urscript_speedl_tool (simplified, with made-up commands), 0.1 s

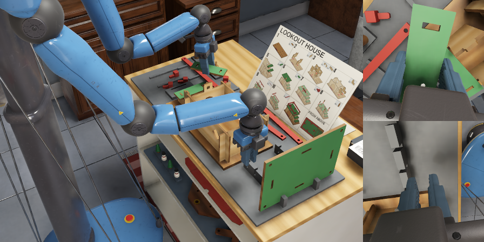R 165 935 910, 0 100 0, -86 0 -51, 17. L 65 916 1403, 12 99 -4, -42 2 -91, 47. Base. Camera 1063, -3 65 76, 100 5 0

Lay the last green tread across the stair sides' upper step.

right: speedl(in_tool([0.000, 0.000, 0.000, 0.00, 0.00, 0.00]), a=5)
right: rq_move(210)
left: speedl(in_tool([-0.026, 0.061, -0.041, 0.09, 0.00, -0.67]), a=5)
left: rq_move(155)
set_base([0.000, 0.000, 0.00])
